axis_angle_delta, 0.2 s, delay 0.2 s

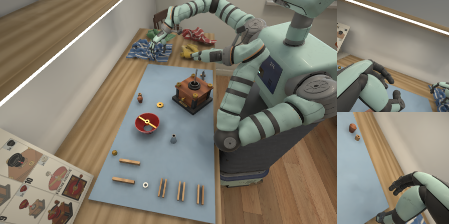R 569 -321 112, 0 0 -100, 97 25 0, 48, tips 13 9 105, 20 70 106, 5 70 105. L 427 -21 260, 24 -86 -45, -96 -27 -1, 9, tips 14 -24 90, 15 -55 92, 5 -37 62. Camera 598 555 594, -6 -65 -76, -100 9 0

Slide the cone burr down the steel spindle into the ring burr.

right gripper: 4.8; thumb: 0.0 0.0 0.0; middle: 0.0 0.0 0.0
left position: 0.6 0.3 -0.6; rotation: 0.98 0.01 -0.21 3.7; gripper: 0.9; thumb: 0.0 0.1 0.0; index: 0.0 0.0 0.0; middle: 0.0 0.0 0.0
